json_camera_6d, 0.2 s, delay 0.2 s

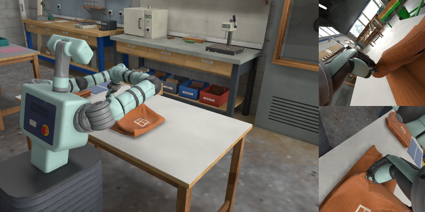R -264 1 1578, 24 95 18, -73 5 68, 0, tips 15 35 103, 18 46 105, 7 45 105. L -131 -68 1744, 26 94 21, -79 8 61, 0, tips 14 -37 102, 17 -48 105, 4 -49 105. Base. Camera 1575, 3 -92 -40
{"right": {"position": [-0.264, 0.001, 1.578], "rotation": [-0.641, 0.292, -0.710, -0.730, 0.052, 0.681], "gripper": 0.000, "thumb": [0.015, 0.035, 0.103], "index": [0.018, 0.046, 0.105], "middle": [0.007, 0.045, 0.105]}, "left": {"position": [-0.131, -0.068, 1.744], "rotation": [-0.560, 0.319, -0.765, -0.788, 0.081, 0.610], "gripper": 0.000, "thumb": [0.014, -0.037, 0.102], "index": [0.017, -0.048, 0.105], "middle": [0.004, -0.049, 0.105]}, "base": [0.000, 0.000, 0.000]}

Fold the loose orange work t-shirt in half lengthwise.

{"right": {"position": [-0.263, 0.002, 1.578], "rotation": [-0.641, 0.292, -0.710, -0.731, 0.050, 0.681], "gripper": 0.000, "thumb": [0.019, 0.067, 0.083], "index": [0.016, 0.024, 0.092], "middle": [0.005, 0.034, 0.099]}, "left": {"position": [-0.131, -0.067, 1.744], "rotation": [-0.560, 0.319, -0.764, -0.788, 0.079, 0.610], "gripper": 0.000, "thumb": [0.018, -0.066, 0.083], "index": [0.016, -0.025, 0.093], "middle": [0.004, -0.039, 0.099]}, "base": [0.000, 0.045, 0.000]}
